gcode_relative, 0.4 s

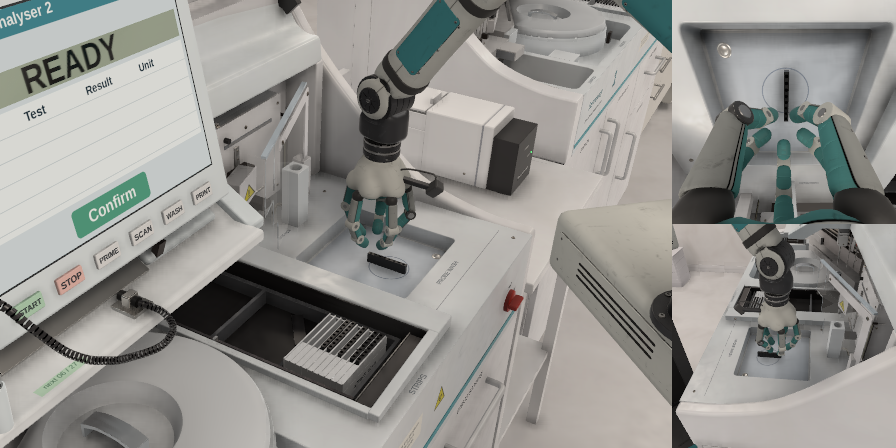R 553 298 61, 0 1 -100, 16 99 1, 34, tips 0 -25 147, 24 -8 147, 15 20 147, -15 20 147, -23 -8 147. Camera -553 695 792, 82 -24 -52, -26 -96 4

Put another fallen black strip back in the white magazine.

G91 G1 X-1.6 Y0.9 Z-21.8 A-0.6 B0.0 C-0.1 S33.6
